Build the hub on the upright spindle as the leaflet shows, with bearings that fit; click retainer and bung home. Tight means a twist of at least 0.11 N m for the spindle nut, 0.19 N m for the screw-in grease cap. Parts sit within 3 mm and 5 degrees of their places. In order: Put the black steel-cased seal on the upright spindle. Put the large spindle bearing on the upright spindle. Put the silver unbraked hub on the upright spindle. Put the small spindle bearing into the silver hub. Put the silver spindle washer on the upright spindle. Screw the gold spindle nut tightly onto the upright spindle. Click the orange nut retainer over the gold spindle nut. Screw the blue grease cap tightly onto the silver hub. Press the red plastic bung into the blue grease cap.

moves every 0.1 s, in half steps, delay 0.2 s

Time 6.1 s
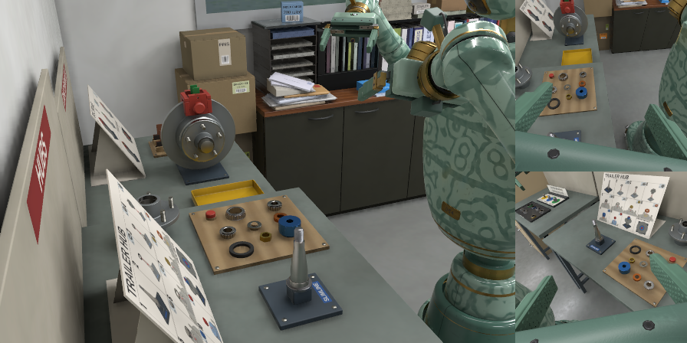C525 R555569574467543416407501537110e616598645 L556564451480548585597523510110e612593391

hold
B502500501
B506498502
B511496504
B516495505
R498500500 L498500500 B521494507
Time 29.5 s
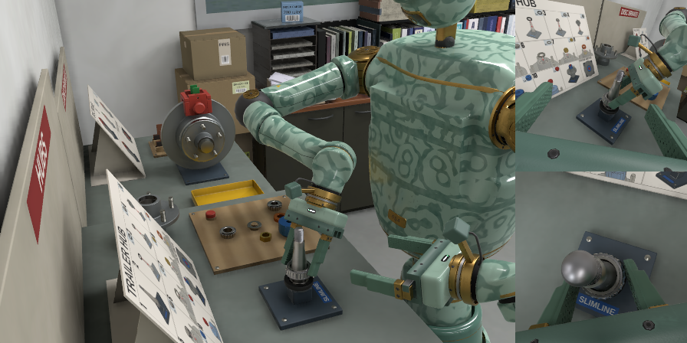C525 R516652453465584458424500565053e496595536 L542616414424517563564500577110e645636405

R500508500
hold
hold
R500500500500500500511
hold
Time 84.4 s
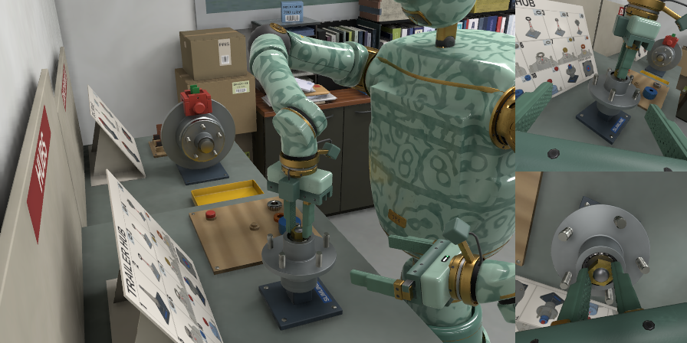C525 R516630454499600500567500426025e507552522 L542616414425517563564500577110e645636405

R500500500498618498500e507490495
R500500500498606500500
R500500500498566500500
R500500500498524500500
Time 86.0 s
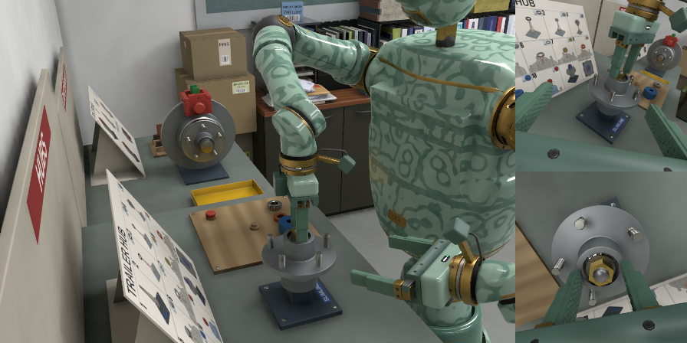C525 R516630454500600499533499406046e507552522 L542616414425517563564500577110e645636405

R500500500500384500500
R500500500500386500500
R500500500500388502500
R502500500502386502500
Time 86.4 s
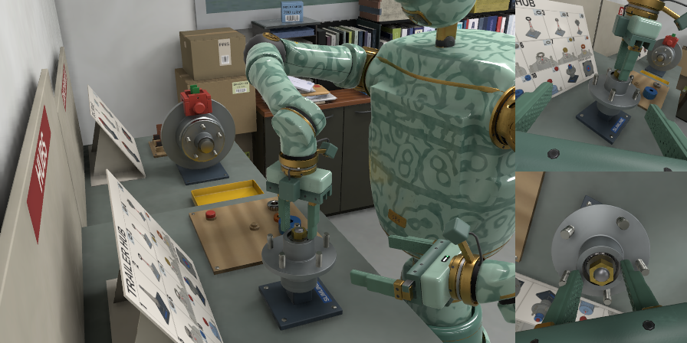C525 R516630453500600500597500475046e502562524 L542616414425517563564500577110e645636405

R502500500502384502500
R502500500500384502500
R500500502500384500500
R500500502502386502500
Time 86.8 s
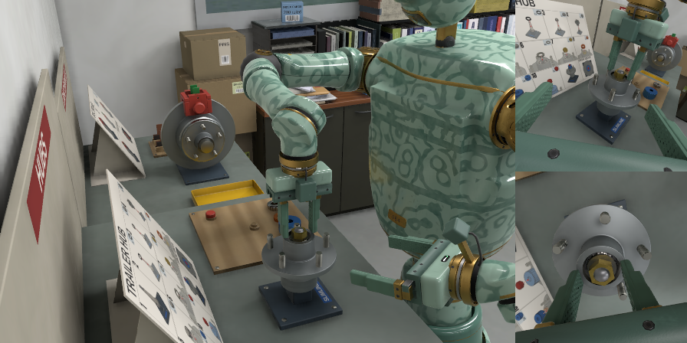C525 R517630453500600499581500559046e500571524 L542616414425517563564500577110e645636405

R500500500502386502500
R502500500500386502500
R502500502500386500500
R502500502500384502500
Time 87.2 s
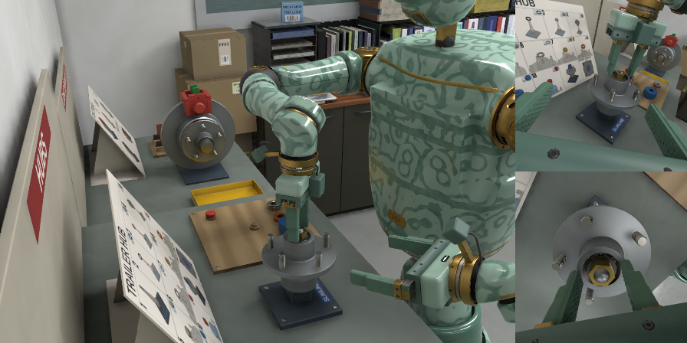C525 R517630453500600500518500598046e500579524 L542616414425517563564500577110e645636405

R502500500500386502500
R502500500502384502500e510544492
R500500500502386502500
R500500500500386500500
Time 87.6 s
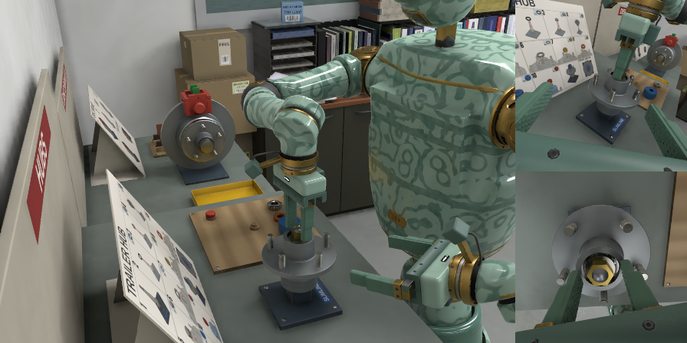C525 R517629454500600500436500577046e501588523 L542616414425517563564500577110e645636405

R500500500500384500500
R502500500500384502500
R502500500500392502460e507516495
R502500502502434502460
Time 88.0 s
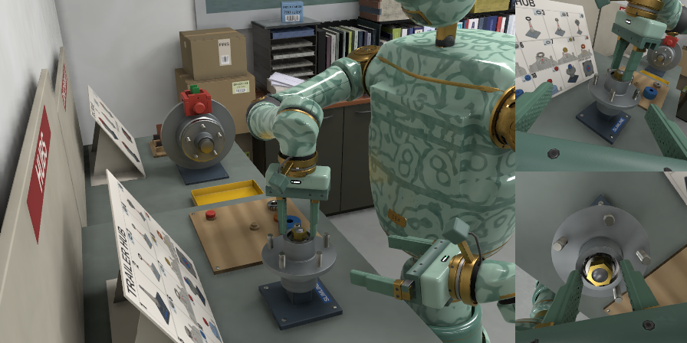C525 R517630453500600499400500490045e504596522 L542616414425517563564500577110e645635405

R500500502500478500469
R500500502500498500500
R500500502500508500500
R500500502500548500500
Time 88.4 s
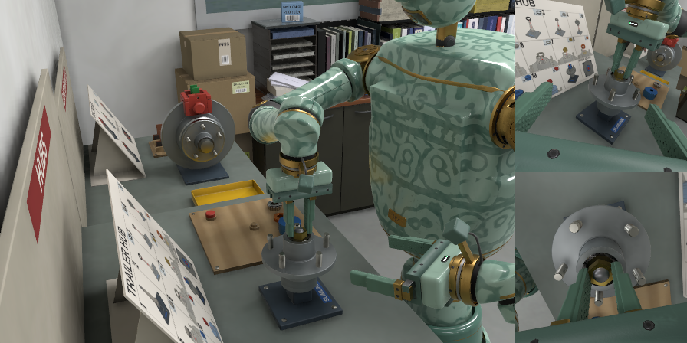C525 R517630453500600500404500471025e504596521 L542616414425517563564500577110e645635405

R500500502500594500500
R500500502500612500500
R500500502500616500500
R500500502500618498500
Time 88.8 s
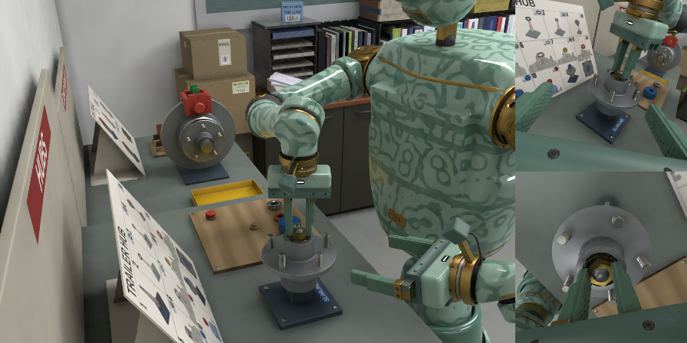C525 R517630453500600500404500527025e502590523 L542616414425517563564500577110e645635405

R500500502500618498500
R500500502500616498500e495464503
R500498502500618498500
R500498502498616498500
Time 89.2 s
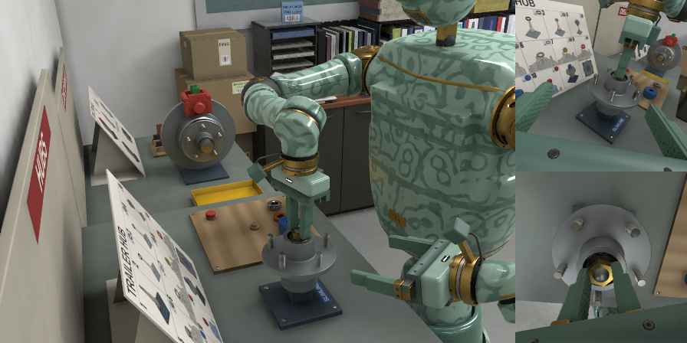C525 R517630453499600500459500591025e500581524 L542616414425517563564500577110e645635405

R500498502498618500500
R500498502500618500500
R500498502498616498500
R500498502498616498500
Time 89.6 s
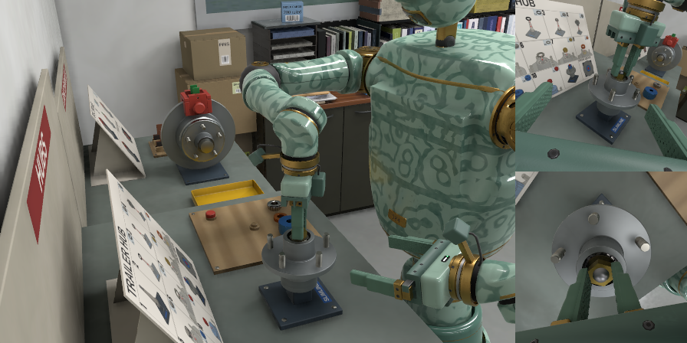C525 R517630453500600500544500590025e500573524 L542616414425517563564500577110e645635405

R500498502500616498500
R500498502500618500500
R500498502500616500500
R500498502500616498500
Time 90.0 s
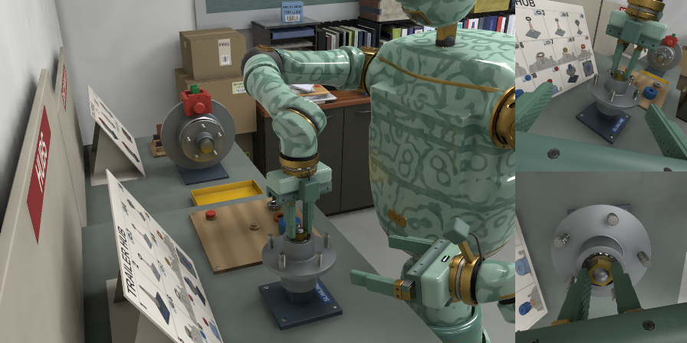C525 R517630453500600500597500524025e502564524 L542616414425517563564500577110e645635405

R500498502500616498500
R500498502498616498500
R500498502498614500500
R500498502500616498500
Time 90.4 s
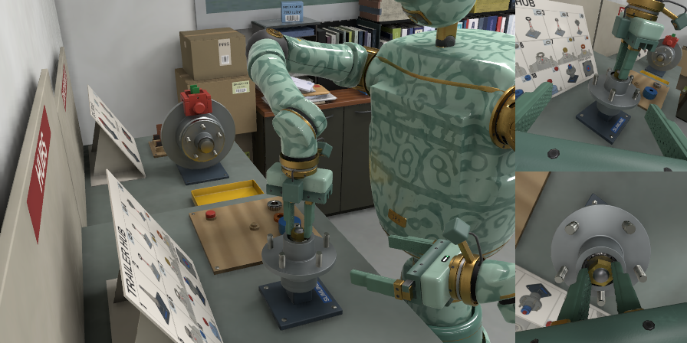C525 R516630454500600500581500441025e505555523 L542616414425517563564500577110e645635405

R500498502498616498500
R500498502498616500500e515476495
R500498502500608500500e504494499
R500498500500568500500
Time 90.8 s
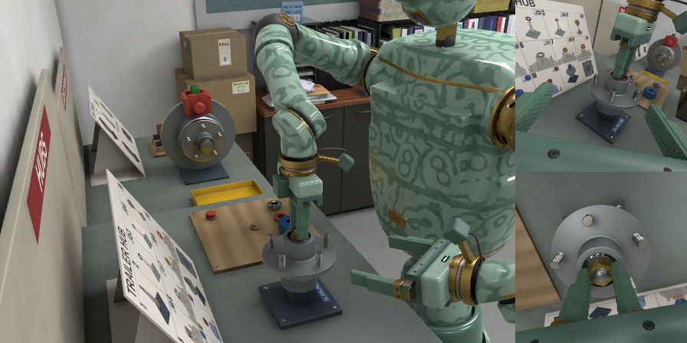C525 R516630454500600500497500400025e510548521 L542616414425517563564500577110e645636405

hold
hold
hold
R500498502498500500500
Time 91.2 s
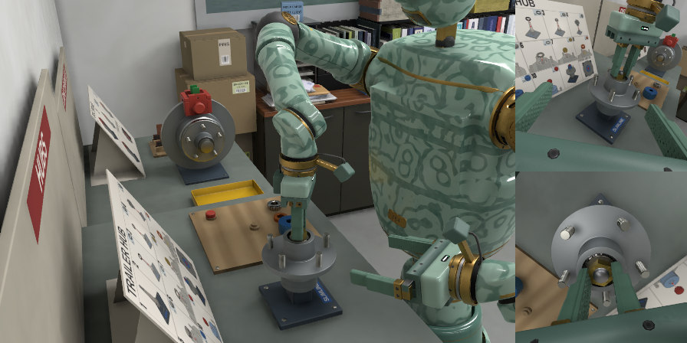C525 R516630454500600500477500403025e510548520 L542616414425517563564500577110e645636405

R500498502498500500521
hold
hold
R502500500
R502500500500492500500
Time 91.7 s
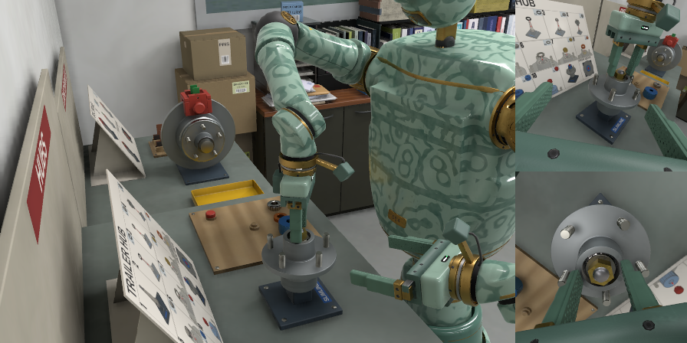C525 R516630454500600500477500403046e510548521 L542616414425517563564500577110e645636405

R502500500500452500500
R500500500500408502500
R500500500500390502500
R500500500502384500500
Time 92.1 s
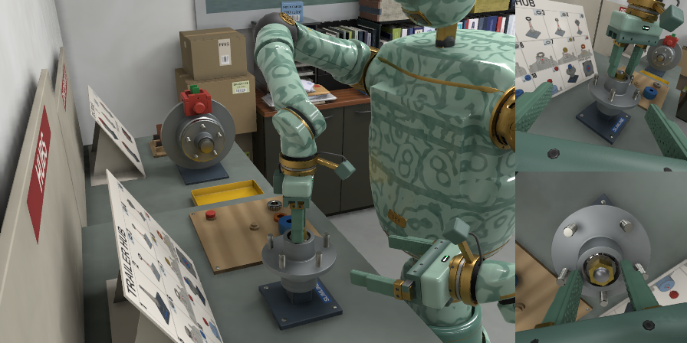C525 R516630454500600499512499401046e507551522 L542616414425517563564500577110e645636405

R500500500502386500500
R500500500500386502500
R502500502500384502500
R502500502502384502500
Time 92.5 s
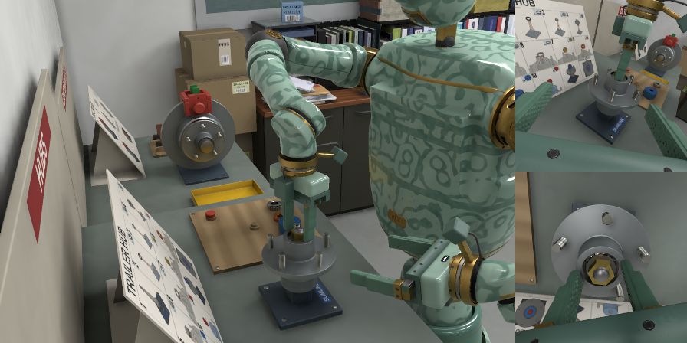C525 R516630453500600500584500445046e503561524 L542616414425517563564500577110e645636405

R500500500502386502500
R500500500500386500500
R500500500500386500500
R502500502500384502500
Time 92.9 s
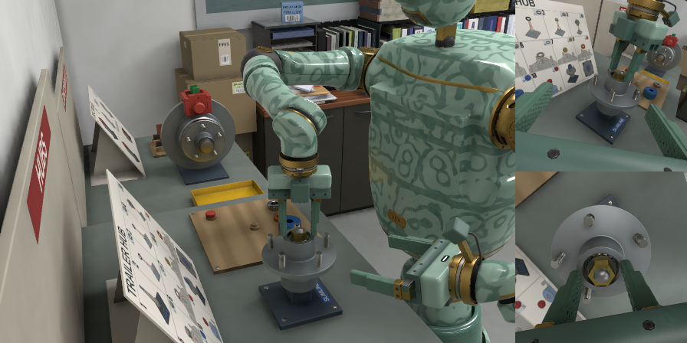C525 R516630453500600500598500519046e500570524 L542616414425517563564500577110e645636405

R502500500502384502500
R502500500502384502500
R500500500500386502500
R500500502500386500500
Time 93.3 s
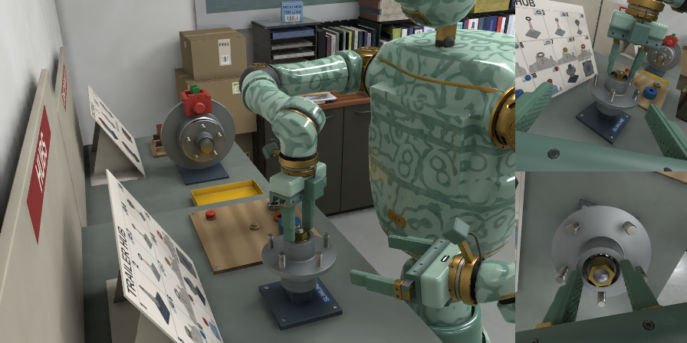C525 R517630453500600500548500588046e500579524 L542616414425517563564500577110e645636405

R500500502502384502500
R502500500500384502500
R502500500500384500500e509542494
R502500500500386500500
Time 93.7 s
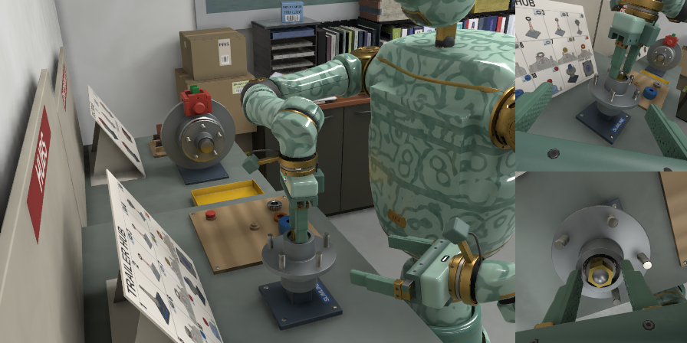C525 R517630454500600500454500589046e501587523 L542616414425517563564500577110e645636405

R500500500500386502500
R500500502500386502500
R502500500502386502500e509524494
R502500500500394502460e503506497
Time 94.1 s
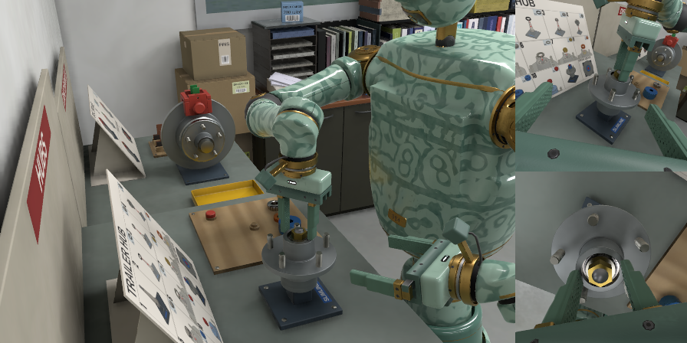C525 R517630453500600500405500532046e503595522 L542616414425517563564500577110e645635405

R500500500500432500460
R500498502500476500460
R498498502500496500490
R500498502500508500490
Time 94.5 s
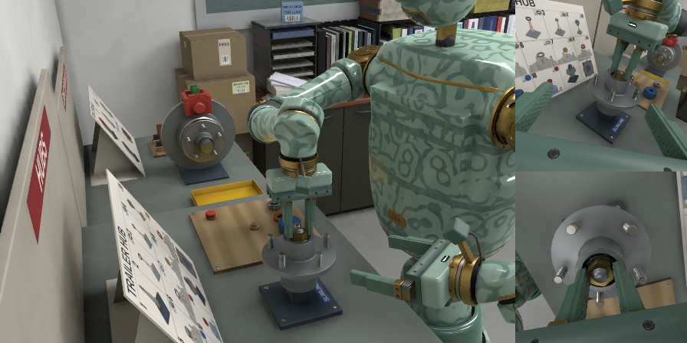C525 R517630453500600500404500471025e504596522 L542616414425517563564500577110e645635405

R500498502500548500490
R500498502500588500500
R500498502500604500500
R500498502500610500500
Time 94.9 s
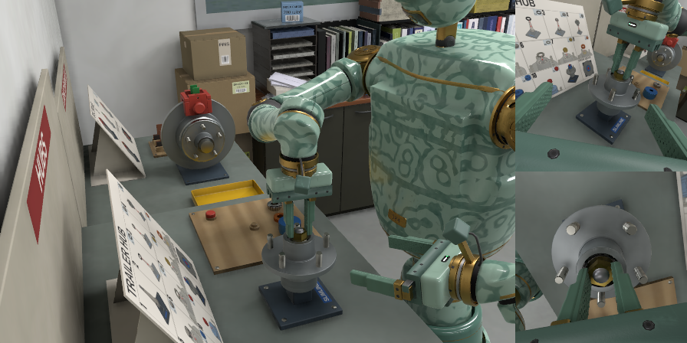C525 R517630453500600500400500494025e502593522 L542616414425517563564500577110e645635405

R500498502500610500500e493466505
R500498502500610498500
R500498502498610498500
R500498502498610500500
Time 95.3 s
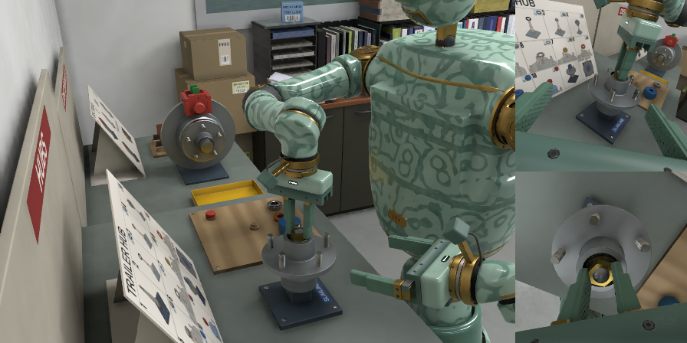C525 R517630453500600500427500568025e501585523 L542616414425517563564500577110e645635405

R500498502500610500500
R500498502500608500500
R500498502498610500500
R500498502498610500500
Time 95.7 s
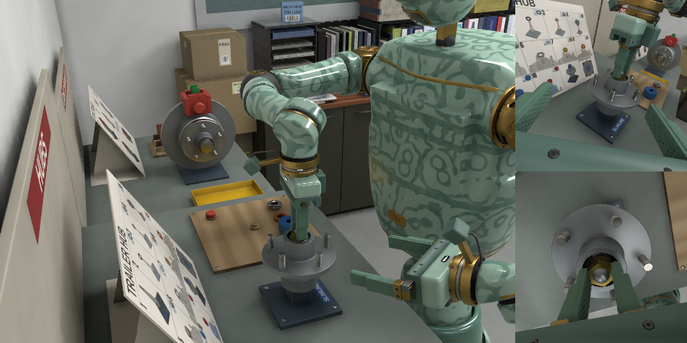C525 R517630453500600500500500600025e500576524 L542616414425517563564500577110e645635405

R500498502498610500500
R500498502498610500500
R500498502500610498500
R500498502500608498500
